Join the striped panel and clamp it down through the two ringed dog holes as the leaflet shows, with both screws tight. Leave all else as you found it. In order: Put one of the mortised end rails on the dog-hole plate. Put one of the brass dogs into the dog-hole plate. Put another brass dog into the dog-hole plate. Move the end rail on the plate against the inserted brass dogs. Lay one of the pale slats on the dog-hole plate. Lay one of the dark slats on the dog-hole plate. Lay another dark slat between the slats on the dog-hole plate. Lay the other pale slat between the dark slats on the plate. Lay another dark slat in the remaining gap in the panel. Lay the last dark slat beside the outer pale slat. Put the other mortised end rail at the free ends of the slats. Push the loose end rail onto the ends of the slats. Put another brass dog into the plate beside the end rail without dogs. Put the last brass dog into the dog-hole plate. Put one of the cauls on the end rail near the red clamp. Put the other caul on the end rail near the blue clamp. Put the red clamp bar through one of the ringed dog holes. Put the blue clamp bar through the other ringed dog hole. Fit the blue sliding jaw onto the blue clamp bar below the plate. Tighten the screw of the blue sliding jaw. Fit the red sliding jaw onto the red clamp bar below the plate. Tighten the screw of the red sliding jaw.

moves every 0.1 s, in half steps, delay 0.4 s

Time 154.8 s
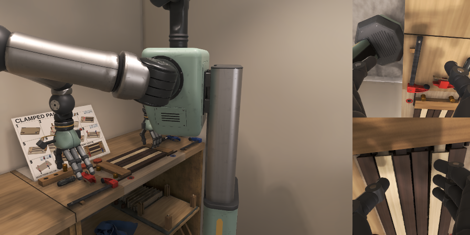C515 R462627586501600501581500441063t500459645i523539647m500539647r477539646e521524612 L406602449500600499419500558099t500559645i523398629m500442646r477398629e404502382

R500498498
hold
hold
hold
R579504459489500483500
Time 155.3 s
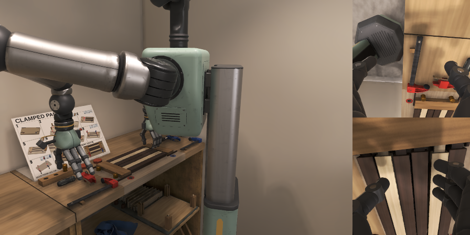C515 R462627586501600501581500441063t500459645i523539647m500539647r477539646e521524612 L405602449500600499419500558099t500559645i523398629m500442646r477398629e404502382

R643508427478500470500
R608512445483500479500
R539516481
R506516496
R498514498
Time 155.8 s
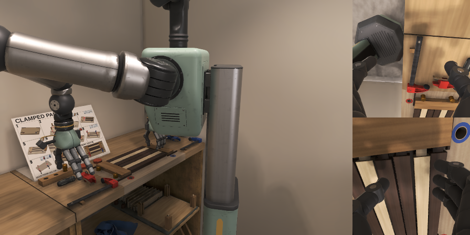C515 R477628578512599493580487441063t500459645i523539647m500539647r477539646e526522612 L405602449500600499419500558099t500559645i523398629m500442646r477398629e404502382

R498512498
R502508498
hold
R504506498
hold
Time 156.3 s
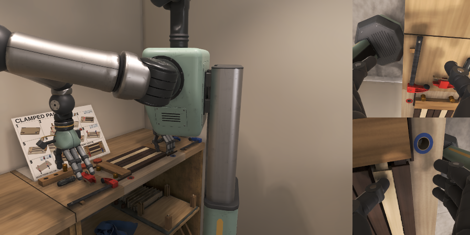C515 R481632576515598491579483442062t500460645i523539647m500539647r477539646e526523612 L405602449500600499419500558099t500559645i523398629m500442646r477398629e404502382

R500506500
R498506502t500498501
R498506502t500497501
hold
R502504500t500494501
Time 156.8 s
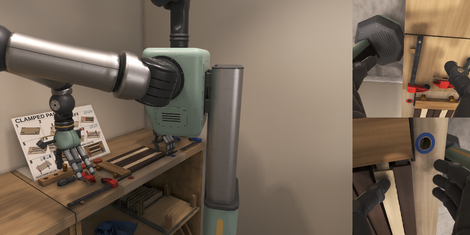C515 R481632576514599491580484442061t500461644i523539647m500539647r477539646e526523612 L405602449500600499419500558099t500559645i523398629m500442646r477398629e404502382

R502498500t500493501
R502490500
R502476500t500494501
R490466505502500502500t500499500
R430476531511500515500t500502500
R376492556520498527500
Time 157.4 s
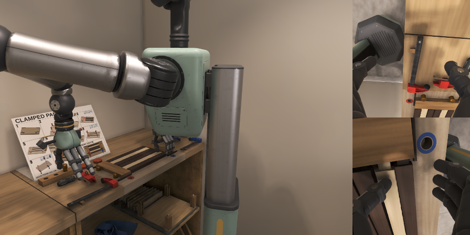C515 R481632576514599491579483442062t500459645i523539647m500539647r477539646e525523612 L405602449500600499419500558099t500559645i523398629m500442646r477398629e404502382

R405498542515498519500
R465498514506500506500
hold
hold
hold
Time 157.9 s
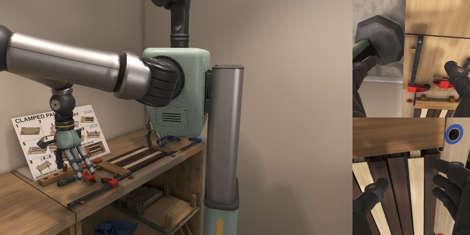C515 R466627583504600499581496441064t500457645i523539647m500539647r477539646e522524612 L406602449500600499419500558099t500559645i523398629m500442646r477398629e404502382

R502500498
R542502479495500492500
R618506444484502477500
R628508439482502477500
R571514465
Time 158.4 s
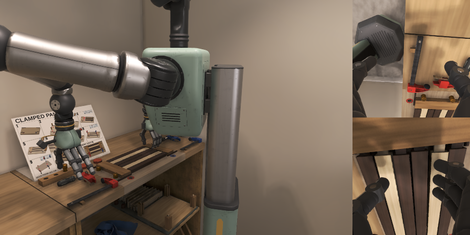C515 R462627585501600501581500441063t500458645i523539647m500539647r477539646e521524612 L406602449500600499419500558099t500559645i523398629m500442646r477398629e404502382

R519516489
R500514498498500498500
R496512500
R500512498
R504510496
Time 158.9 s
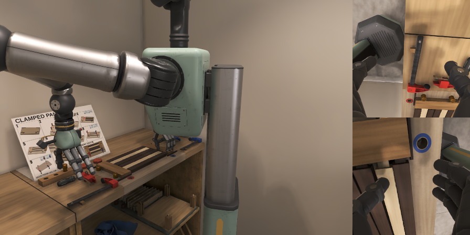C515 R483630575514599491579484442063t500458645i523539647m500539647r477539646e527521611 L406602449500600499419500558099t500559645i523398629m500442646r477398629e404502382

Rt500499500
R502508498
R500508500
R498508500
R498506500
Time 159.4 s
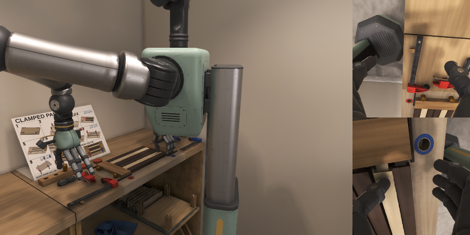C515 R482632576513599491579484441062t500460645i523539647m500539647r477539646e526522612 L406602449500600499419500558099t500559645i523398629m500442646r477398629e404502382

R500506500t500496501
R500506500
R500502498t500494501
R500494498
R500482500t500493501
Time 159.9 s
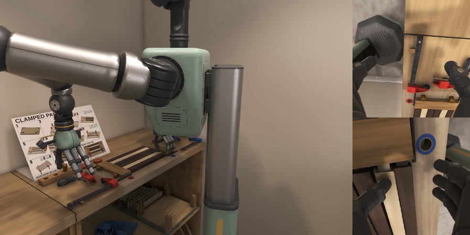C515 R481632576513599491579484441059t500462644i523539647m500539647r477539646e526522612 L405602449500600499419500558099t500559645i523398629m500442646r477398629e404502382

R502470500t500497500
R465470516505500508500t500501500
R392484549518500523500
R382496554518500523500t500502500
R436498528509500513500
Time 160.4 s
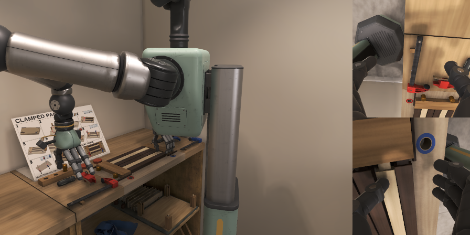C515 R481631576514599491579483441064t500457645i523539647m500539647r477539646e526522612 L405602449500600499419500558099t500559645i523398629m500442646r477398629e404502382

R488498505
hold
hold
hold
hold
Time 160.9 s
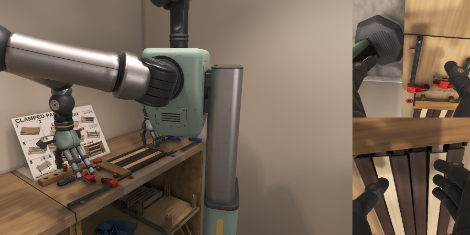C515 R462627586501600500580499441063t500458645i523539647m500539647r477539646e521524612 L405602449500600499419500558099t500559645i523398629m500442646r477398629e404502382

R500500498
hold
hold
hold
R577502459491498485500
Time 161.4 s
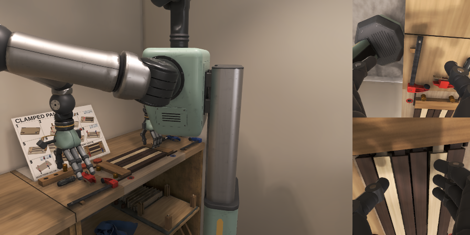C515 R462627586501600500580500441063t500458645i523539647m500539647r477539646e521524612 L405602449500600499419500558099t500559645i523398629m500442646r477398629e404502382

R641506429482498473500
R606510447485500479500
R540516479
R504518496
R496514500
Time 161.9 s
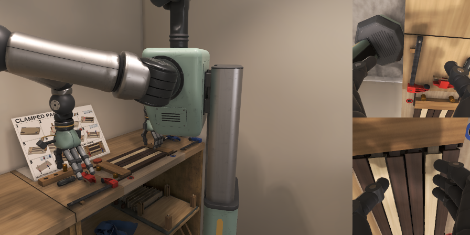C515 R469627582505600498581494441063t500458645i523539647m500539647r477539646e523523612 L405602449500600499419500558099t500559645i523398629m500442646r477398629e404502382

R498512500
R502512498
hold
hold
R502508498
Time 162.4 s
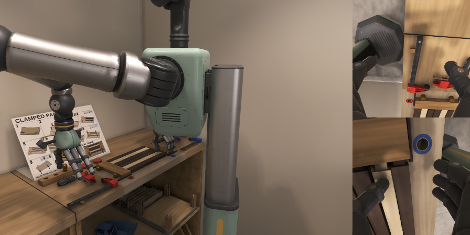C515 R482632576515599491580483442063t500459645i523539647m500539647r477539646e525522612 L405602449500600499419500558099t500559645i523398629m500442646r477398629e404502382

R500508500
R500508500
R500508500t500497501
hold
R502506500t500495501
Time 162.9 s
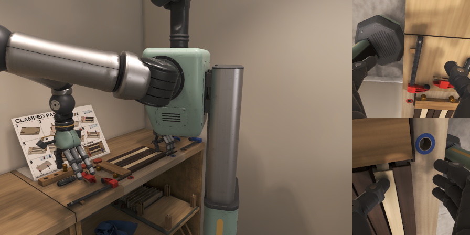C515 R481632576513599492580485442061t500460644i523539647m500539647r477539646e525522612 L405602449500600499419500558099t500559645i523398629m500442646r477398629e404502382

R502498500
R502488500t500494502
R500474498t500495501
R490466503502500502500t500499500
R430476531511500515500t500502499
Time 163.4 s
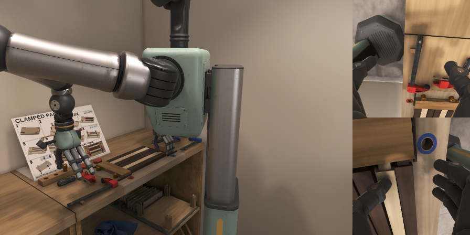C515 R481632576513599492580484442060t500461644i523539647m500539647r477539646e525522612 L405602449500600499419500558099t500559645i523398629m500442646r477398629e404502382

R376492558518500527500
R405498542515500521500
R467498514
hold
hold
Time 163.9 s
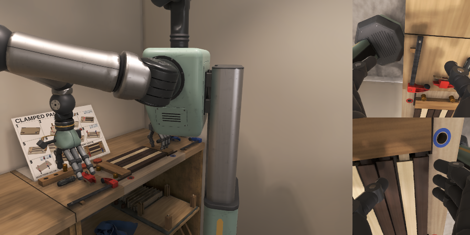C515 R466627583503600499581497441063t500458645i523539647m500539647r477539646e523523612 L406602449500600499419500558099t500559645i523398629m500442646r477398629e404502382

hold
hold
R506500506500476504500
R511498513497452508500
R517494517497438510500e547480491 Le500498502
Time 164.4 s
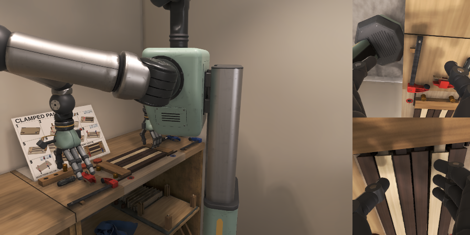C515 R462627586500600501581501441062t500459645i523539647m500539647r477539646e521524612 L406602449500600499419500558099t500559645i523398629m500442646r477398629e404502382

R521494519497430512500e553478488
R519494521499428514500e545478487
R518496523499426512500e543480487
R514496523497426512500e535480488
R517496521497426512500e531482488
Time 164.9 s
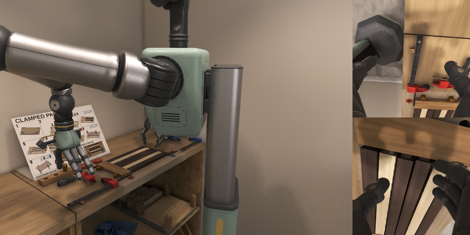C515 R465626590494600498598506482062t500459645i523539647m500539647r477539646e531519610 L405602449500600499419500558099t500559645i523398629m500442646r477398629e404501382

R516494523499426514500
R518496523499428512500
R515504521497434512500
R513514517497444510500
R508524507500466506500
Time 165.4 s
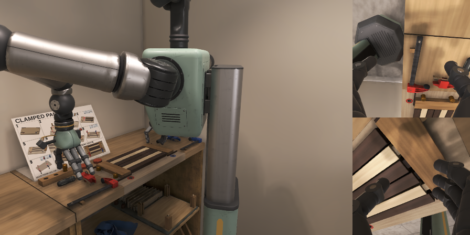C515 R469625596487599489585517549062t500459645i523539647m500539647r477539646e540513607 L405602449500600499419500558099t500559645i523398629m500442646r477398629e404502382

R502532498
R500534498
R502530496
R504516496
hold
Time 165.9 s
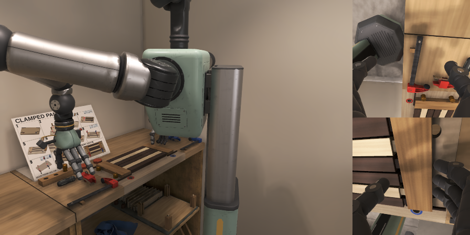C515 R472631600487597482558522579062t500459645i523539647m500539647r477539646e539513607 L405602449500600499419500558099t500559645i523398629m500442646r477398629e404502382

hold
hold
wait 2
R500496498
hold
hold
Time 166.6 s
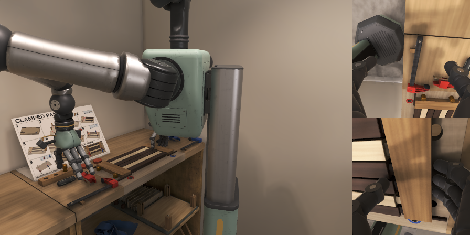C515 R472635600487598482558522578062t500459645i523539647m500539647r477539646e537515608 L405602449500600499419500558099t500559645i523398629m500442646r477398629e404502382

hold
R500498496
R498498494
R497498492
R495498490
R495498488
R495498488
R495498490r500498500
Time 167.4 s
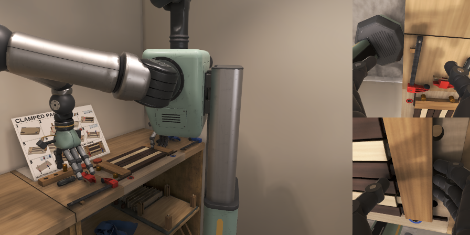C515 R471635599487598482558522578063t500459645i523539647m500539647r477540647e537515608 L405602449500600499419500558099t500559645i523398629m500442646r477398629e404502382

R495498490
R495498490
R495498490
R495498490i500498500r500497500
R502498498500500500500i500497500m500497500r500496500
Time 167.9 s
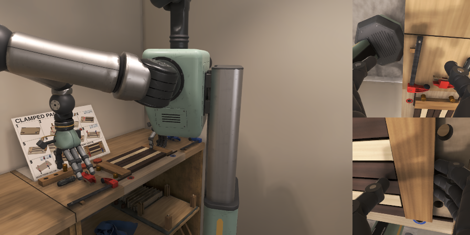C515 R470635597487598482558522578064t500459645i523540647m500540647r477541647e536515609 L405602449500600499419500558099t500559645i523398629m500442646r477398629e404502382

Ri500496500m500496500r500495500
Ri500496500m500496500r500495500
Rm500496500r500495500
Ri500496500
Rm500496500
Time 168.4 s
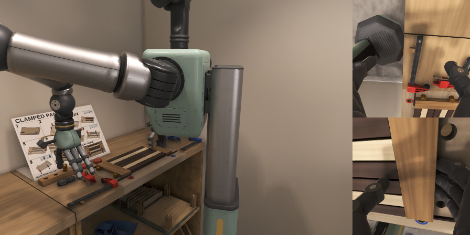C515 R469635597487598483558521578065t500459645i523541647m500541647r477541647e535516609 L405602449500600499419500558099t500559645i523398629m500442646r477398629e404502382

R498496496
R498482498504510496500
R496466498509524491500m500496499
R490450493513538485500r500495499
R486444493517546481500i500501500m500501500r500499500
R486450495517542483500i500502500r500502500
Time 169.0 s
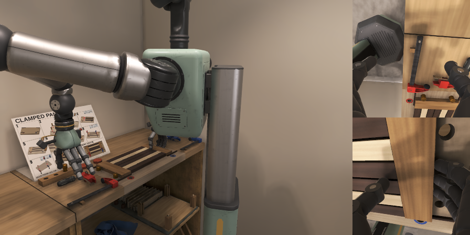C515 R469634597488598483559521578063t500459645i523539647m500540647r477540647e536515609 L405602449500600499419500558099t500559645i523398629m500442646r477398629e404502382

R490462495513532487500m500503500r500503500
R496480498507518492500m500502500r500503500
R500492498
hold
hold
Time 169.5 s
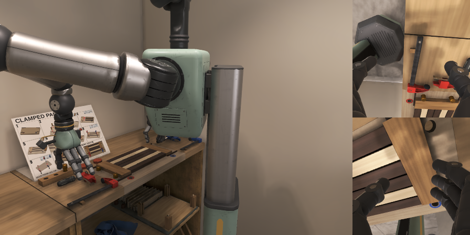C515 R466622596498600499585502553061t500459645i523538647m500538646r477537647e531517610 L405602449500600499419500558099t500559645i523398629m500442646r477398629e404502382

Ri500501500
Rt500495502i500509501m500505502r500509501
Rt500487503i500526500m500516502r500527500
Rt500473502i500543495m500526501r500543495
Rt500469499i500546487m500527499r500546487
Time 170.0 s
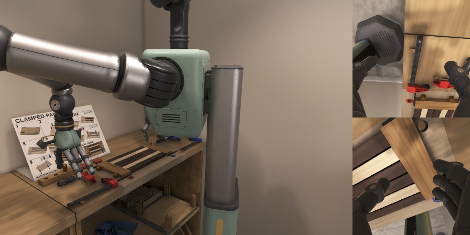C515 R466620596500600501587500549063t500459645i523539647m500539646r477539646e530518610 L406602449500600499419500558099t500559645i523398629m500442646r477398629e404502382

Rt500478498i500534485m500520498r500533486
Rt500489497r500519488
Rt500496498i500510493r500512491
Ri500506496
R498498496500502500500t500500499i500505496m500498500
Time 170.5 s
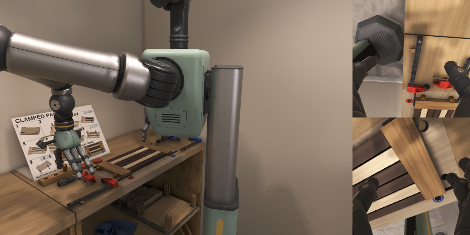C515 R466620596500600501587500549110t500436648i523580644m500564649r477580643e530518610 L405602449500600499419500558099t500559645i523398629m500442646r477398629e404502382

R481494481500512500500t500504500m500495500
R460490463500524500500t500508500m500492500
R443488450502534500500t500510500i500501499m500490500
R436486444502540500500t500510499m500490499
R440486446500538500500t500508499m500490499
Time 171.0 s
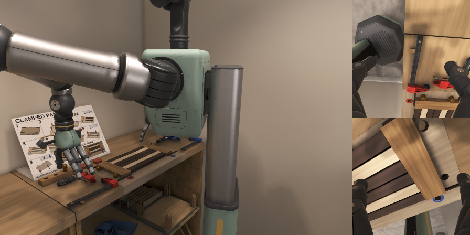C515 R466620596500600501587500548126t500426645i523601631m500574647r477602629e530518611 L405602449500600499419500558099t500559645i523398629m500442646r477398629e404502382

R445488450500536500500t500506499m500490499
R449488452500534500500t500506500m500490500e418514498
R447488452500534500500t500506500m500489500e416494496
R439486450500536500500t500508500m500488500e404490490
R438486446500538498500t500508500m500488500e401492483
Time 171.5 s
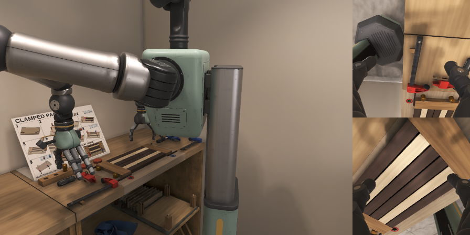C515 R449617582500600501599500516100t500439645i523602629m500557646r477603629e509529613 L405602449500600499419500558099t500559645i523398629m500442646r477398629e404502382

R436486442500540500500t500509500m500488500e399484477
R434488441500542500500t500509500m500488500e400468473
R436488444500538500500t500509500m500488500e404460465 Le500500500
R436490442500534500500t500509500m500489500e407458456
R434494441500530498500t500509500m500495500e403454445
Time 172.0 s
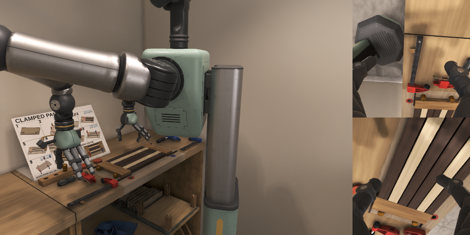C515 R432614569501600500598499481074t500448645i523602629m500540646r477603629e484527610 L405602449500600499419500558099t500559645i523398629m500442646r477398629e404502382

R432498443500524498500t500509500m500496500e410452442
R430502443498520498500t500510499e416466436
R432508443498514498500t500511499e428492441
R434508443496510496500t500503499m500495499e430508435
R434510443496506496500t500510498i500496503m500482495r500496504
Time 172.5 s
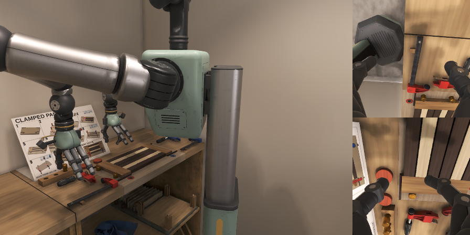C515 R413612553502600500587498450048t500460645i523602629m500526646r477603629e458514597 L405602449500600499419500558099t500559645i523398629m500442646r477398629e404501382

R432512443496502496500t500502500i500501500m500501500r500500499
R432516443496500496500t500504501r500501499
R435514448496500496500r500502498
R447512454496500498500
R460508465498500498500
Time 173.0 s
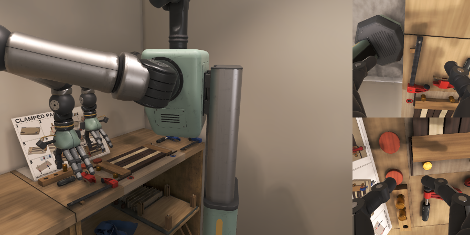C515 R393615537506600497581493442026t500471644i523601631m500515644r477601631e439515580 L405602449500600499419500558099t500559645i523398629m500442646r477398629e404501382

R481504483
hold
hold
hold
hold
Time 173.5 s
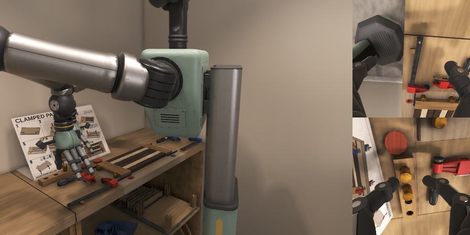C515 R379619525511599494580488442033t500473645i523603629m500524646r477602629e430518565 L405602449500600499419500558099t500559645i523398629m500442646r477398629e404501382

hold
R502498502
hold
R504498502
hold
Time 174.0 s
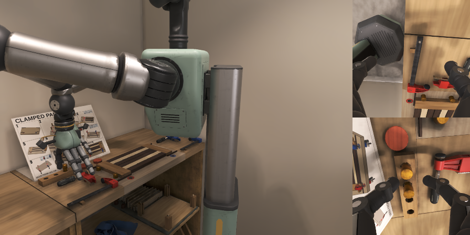C515 R378619525510599494580488442033t500474645i523603629m500524646r477602629e429519564 L405602449500600499419500558099t500559645i523398629m500442646r477398629e404501382

hold
R502502500
R498518500
R496534498
R498538498
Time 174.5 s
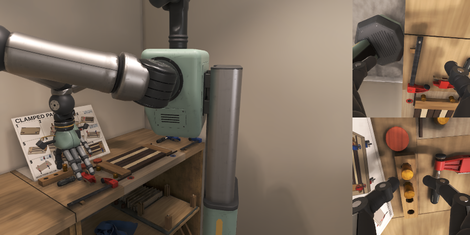C515 R378619525510599494580488442033t500474645i523603629m500524646r477602629e430519564 L405602449500600499419500558099t500559645i523398629m500442646r477398629e404501382

R500532498
R502516500
hold
hold
hold
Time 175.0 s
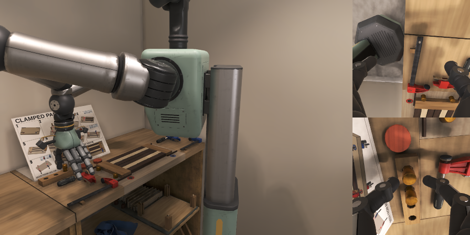C515 R377626525511599494580488442033t500474645i523603629m500524646r477602629e428524561 L405602449500600499419500558099t500559645i523398629m500442646r477398629e404501382

Rt500502500m500499501
Rt500506500m500496501
Rt500509500m500492500
Rt500505500m500494500
Rt500506500m500494500
Rt500503499m500496499
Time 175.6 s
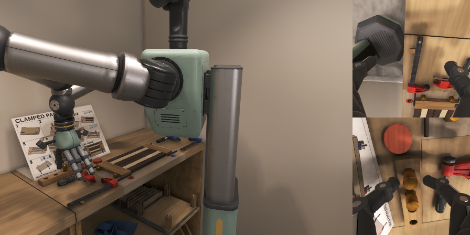C515 R377628525510599494580488442033t500474645i523603629m500524646r477602629e428524561 L405602449500600499419500558099t500559645i523398629m500442646r477398629e404501382

Rt500512496i500496503m500483493r500496503
Rt500520490i500494505m500470484r500494505
R502494500t500522489i500494505m500468482r500494505
R504470500t500522490i500494505m500469484r500494505
R506440500i500494505m500468483r500494505
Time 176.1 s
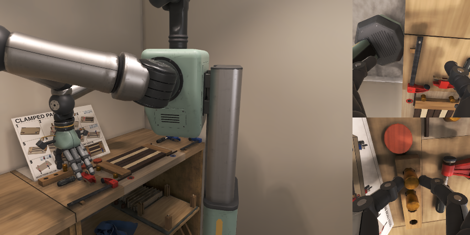C515 R377628525510599494580488442018t500481645i523602630m500517647r477602630e428524562 L405602449500600499419500558099t500559645i523398629m500442646r477398629e404501382

R510422505t500522490i500493505m500467482r500493505e507452513
R519420513502500502500i500493504r500493504e515440521
R552450536506500506500i500493504r500493504e535444552
R582486558507500511500i500493504r500493504e555466582
R595502573507500513500i500493504r500493504
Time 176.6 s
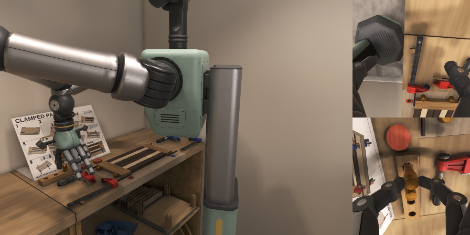C515 R378617525510599494580488442015t500483644i523593637m500516646r477592637e430517564 L405602449500600499419500558099t500559645i523398629m500442646r477398629e404501382

R595506581505500510500i500493504r500493504
R589508582504500506500
R583508584
R579508583502500500500
R580510586502500502500
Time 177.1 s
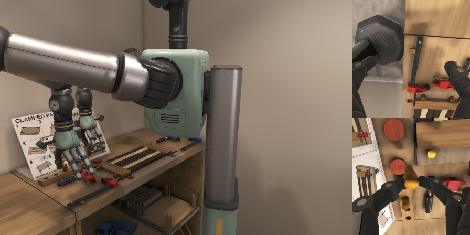C515 R397612541500600500581500441015t500483644i523582643m500516646r477582643e446509586 L405602449500600499419500558099t500559645i523398629m500442646r477398629e404502382

R580508586502500502500
R580508586502500502500
R580508586
R580510586502500502500
R578508585
